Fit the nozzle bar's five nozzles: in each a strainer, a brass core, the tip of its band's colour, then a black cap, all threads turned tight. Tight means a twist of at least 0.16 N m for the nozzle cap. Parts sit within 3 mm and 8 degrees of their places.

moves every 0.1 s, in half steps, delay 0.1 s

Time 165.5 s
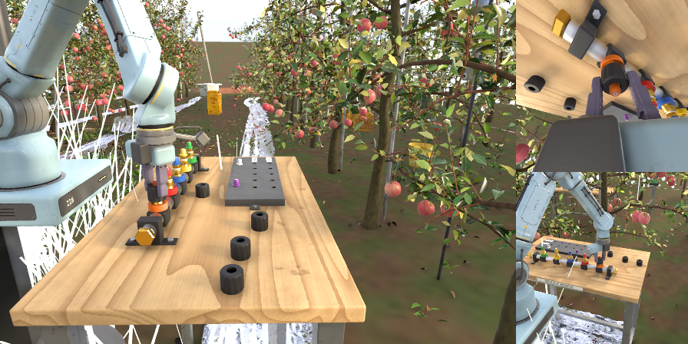C518 R452559398499600500431500572033e414446438

R491502497500584500500
R491502498500568500500
R494502500499556498500
R494502502500544500500
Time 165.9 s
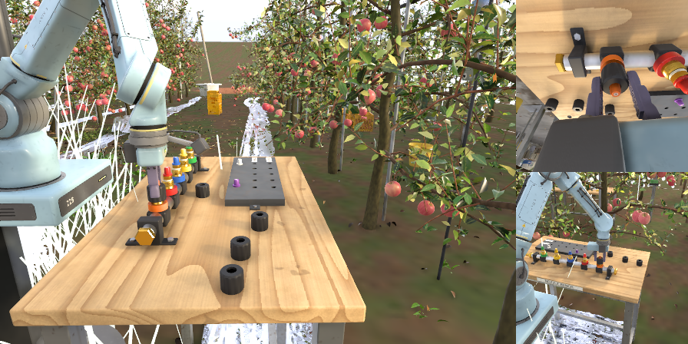C518 R450559397499600500487500599033e417448444

R496502501500536500500
R494502502500532500500
R494502502500524500500
hold
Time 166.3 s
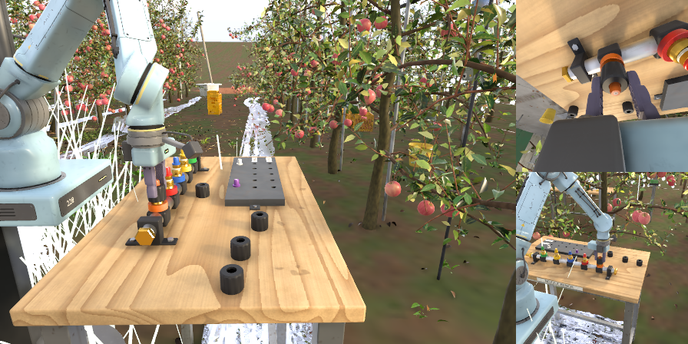C518 R449559397500600500515500599033e419449447

hold
hold
R498502501500504500511
hold
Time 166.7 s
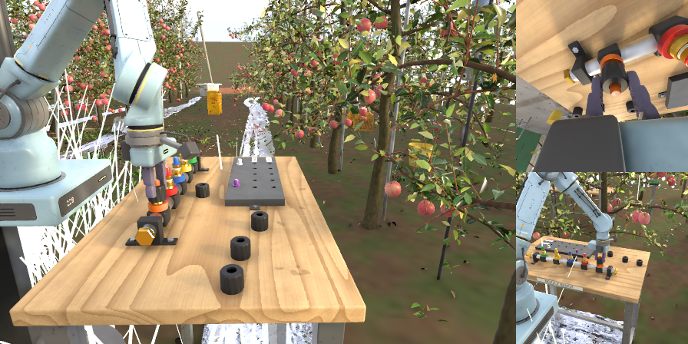C518 R449559397500600500520500598032e419449447

hold
hold
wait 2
R500496500
R499490498
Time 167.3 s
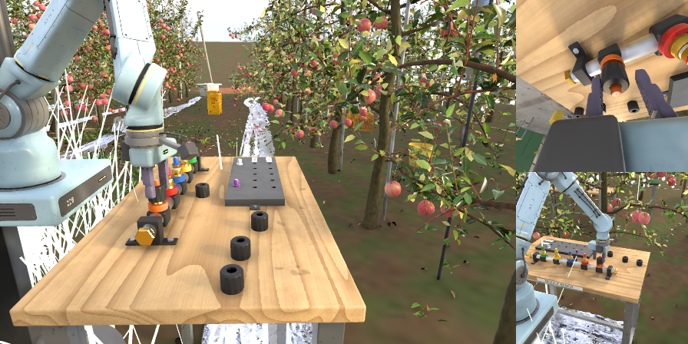C518 R448559397500600499521501598043e419449448

R499474498
R503460495500496500500
R518454482500474500500
R535458471500448500500
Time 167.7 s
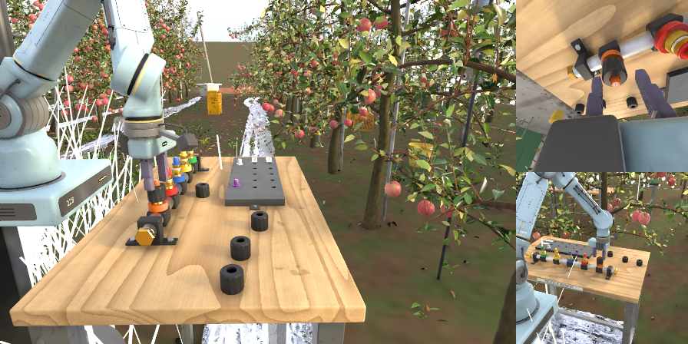C518 R449554397500600499520500598043e416447448

R546478459500430500500
R549498456500418500500e512516442
R550512458500414500500e515522439
R547514461500414500500e514524444
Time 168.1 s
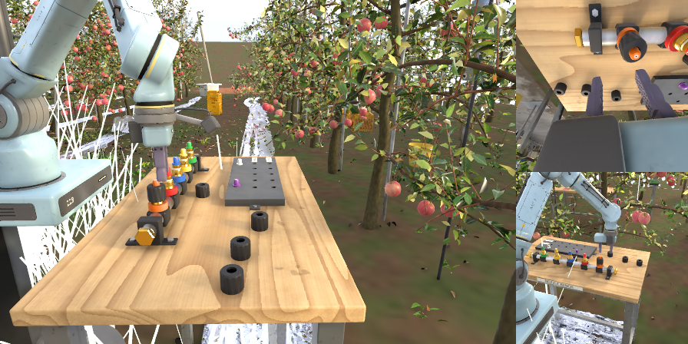C518 R457549389500600500472500596043e416448440

R544514464500414500500e513526446
R541514463500414500500e509526447
R540514465498414501500
R540512465500412500500
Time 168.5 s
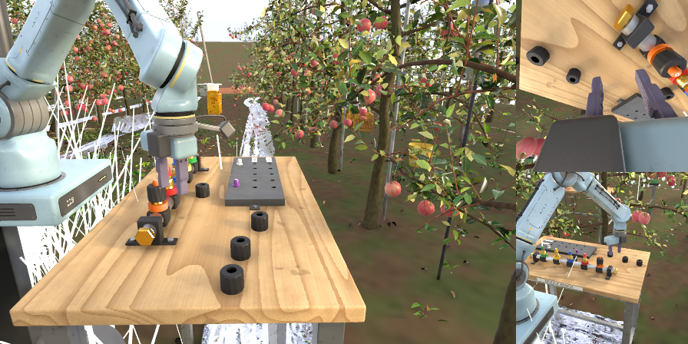C518 R467552381500600500420499560043e419453428

R542512465499412498500
R540514465499414498500
R542514467500414500500
R542516465500414500500
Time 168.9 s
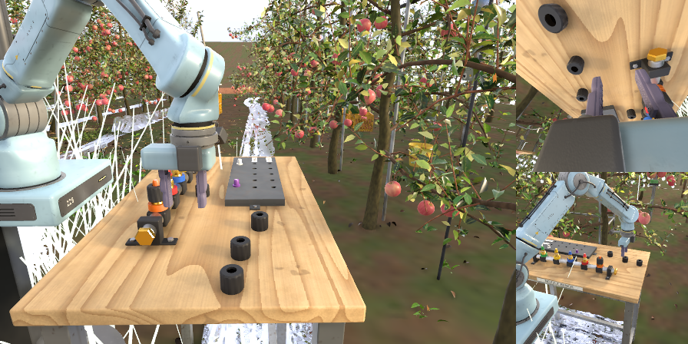C518 R476555373500600500400500498043e421460417

R543520462500414500500
R543522462500416500500
R542526465499424498500
R536530468499434498500
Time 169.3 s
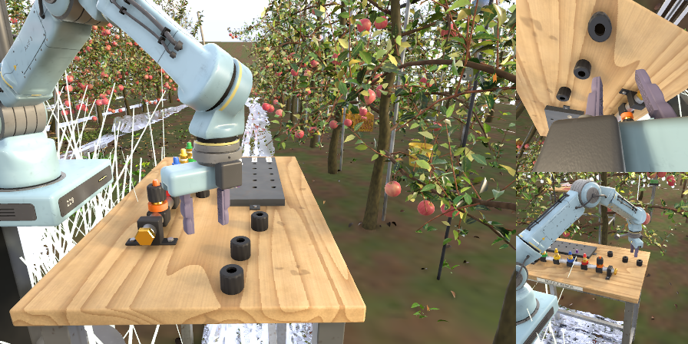C518 R485559365499600501421500439043e425471407

R527532477499452498500
R517532489500470500500
R507520494500486500500
hold
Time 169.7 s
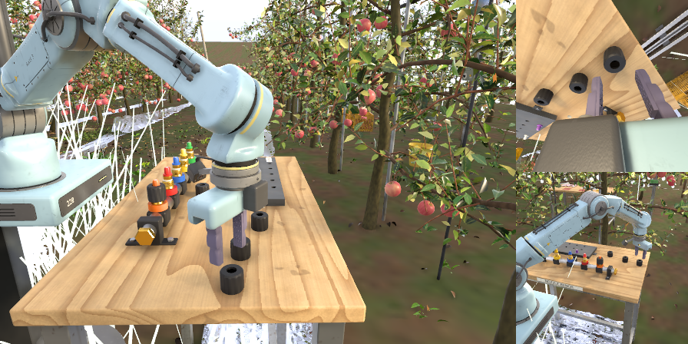C518 R491565360500600501449500414043e428482401

hold
hold
hold
R500520500
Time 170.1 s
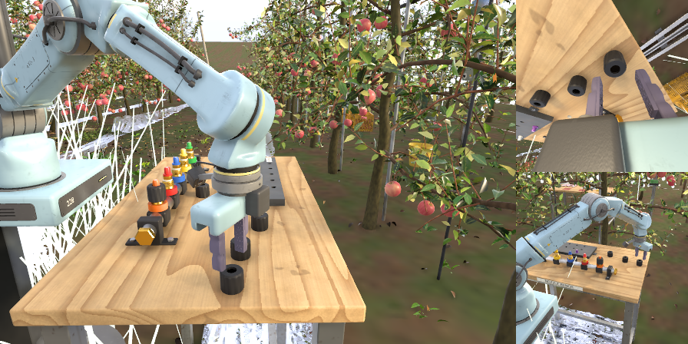C518 R491566360500600501451500413043e428483400

R499540498
R499546496
R497534497
R498518499
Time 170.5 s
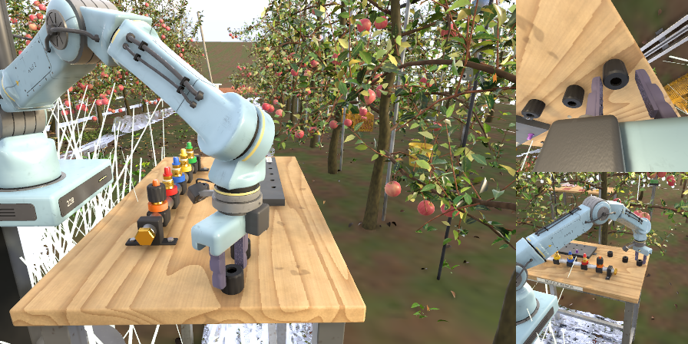C518 R491574359500600501451500413043e429486399

hold
R500500500
hold
R500500500500500500480
hold
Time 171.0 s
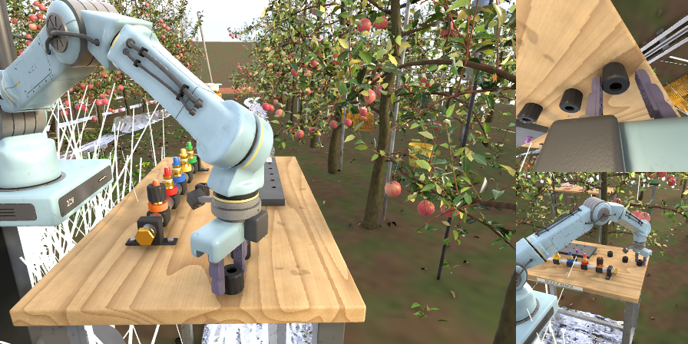C518 R491575359500600501451500413043e429487399

hold
hold
hold
hold
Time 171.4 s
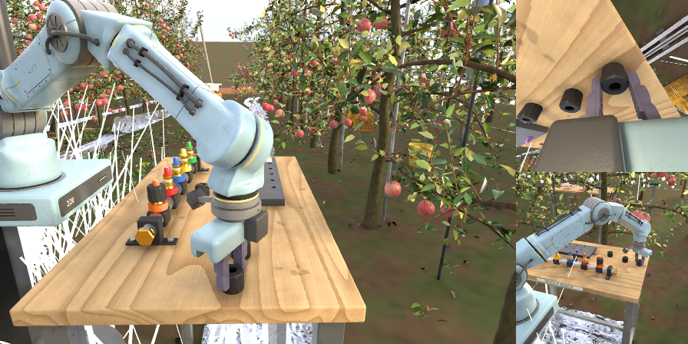C518 R491575359500600501451500413032e429487399

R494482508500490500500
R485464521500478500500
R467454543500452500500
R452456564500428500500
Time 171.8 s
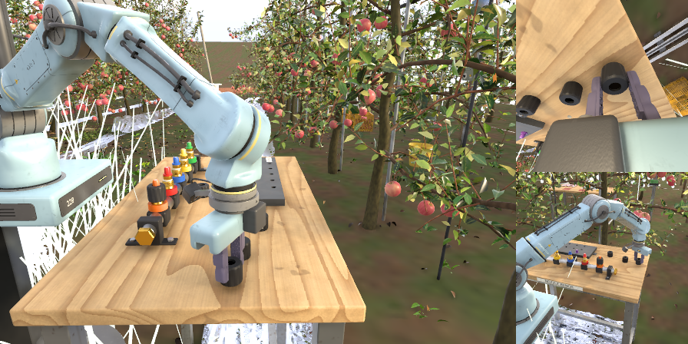C518 R489572361500600501458500409032e427483400

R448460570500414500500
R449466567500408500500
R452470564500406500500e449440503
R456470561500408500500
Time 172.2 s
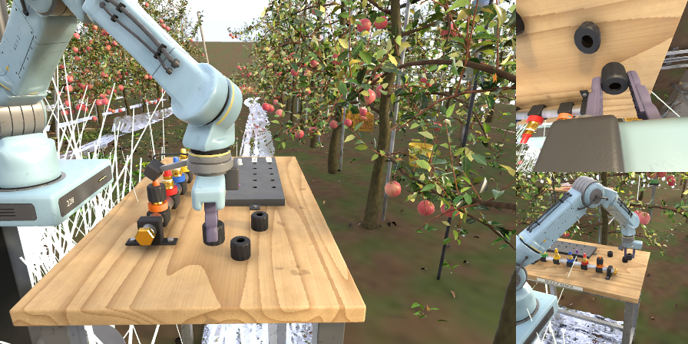C518 R479563375500600500517500401033e417465403

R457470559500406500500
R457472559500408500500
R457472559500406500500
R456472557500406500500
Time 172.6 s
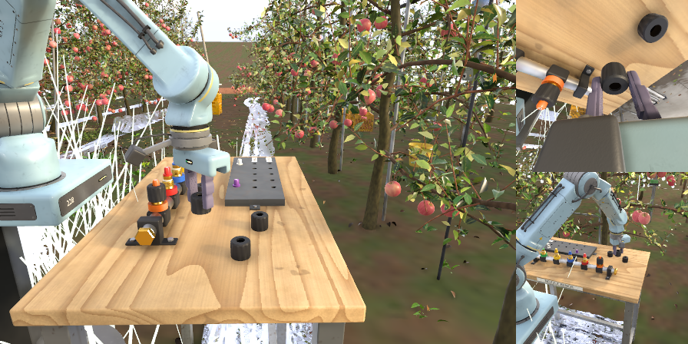C518 R469557389500600500577500436033e407455404

R456472557501408502500
R455470559501408502500
R452470564500408500500
R451470567500408500500
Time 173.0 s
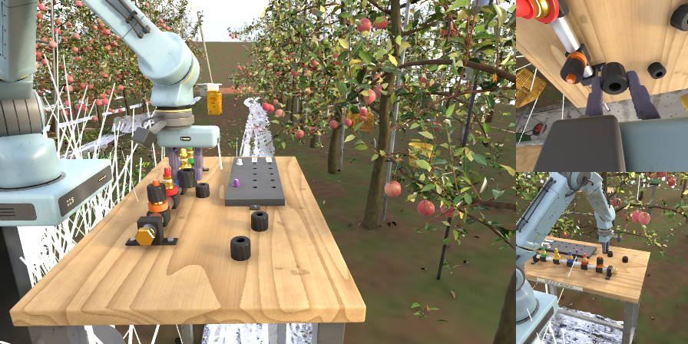C518 R460550401500600500600500500032e397447407

R449476567501416502500
R454486564501428502500e464478511
R464502548502448499500
R478518530502466499500
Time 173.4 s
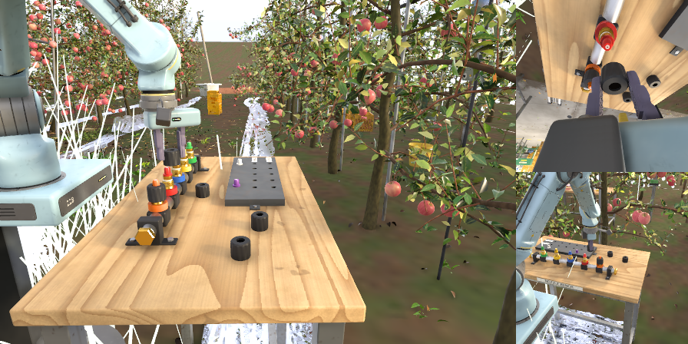C518 R450545416500600500580500559032e388440411

R492516515
R497506505501496502500
hold
hold
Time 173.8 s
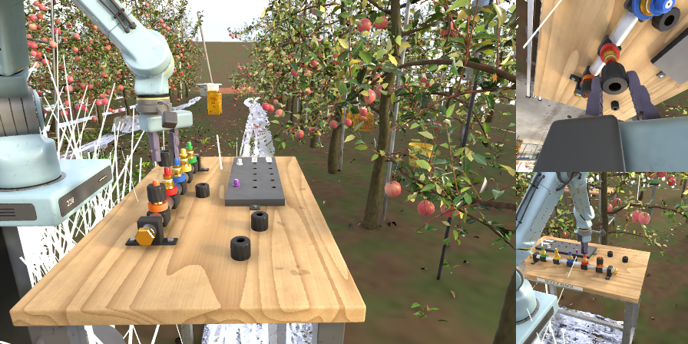C518 R446548420500600501570499571032e388440410

hold
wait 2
R502502499
R502504499
R500506500
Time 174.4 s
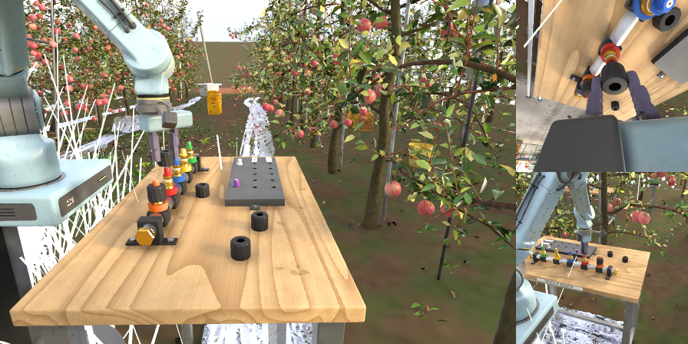C518 R446548420500600501570500571032e388440410

R500508500
R500510500
R500510500
R500510500
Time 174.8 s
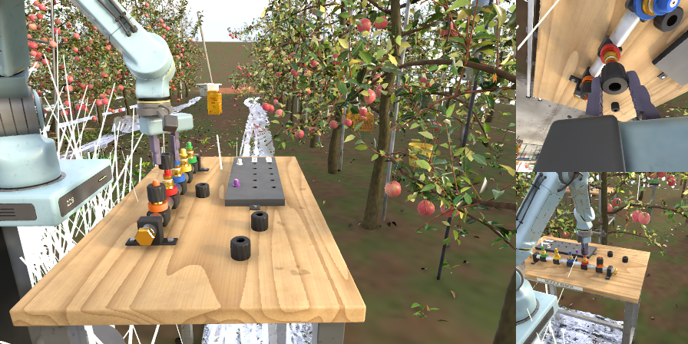C518 R447549420500600501570500571032e389441410

R500510500
R500510500
R500510500
R500512500
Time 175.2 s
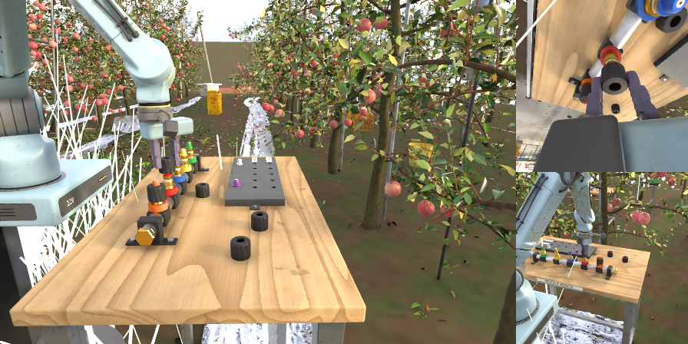C518 R447552420500600501570500571032e390442409

R500512500
R500510500
R500510500
R500510500
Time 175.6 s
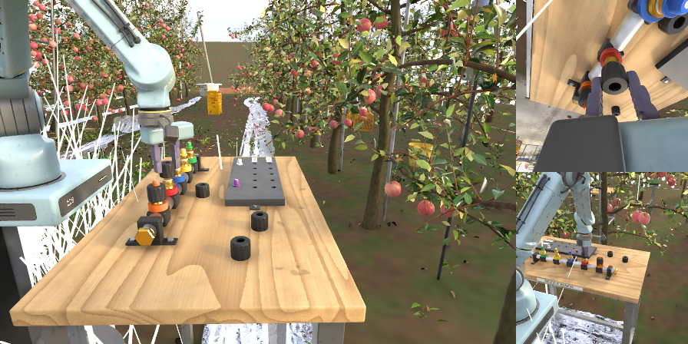C518 R447554420500600501570500571032e392443408

R500510500
R500510500
R500510500
R501508502
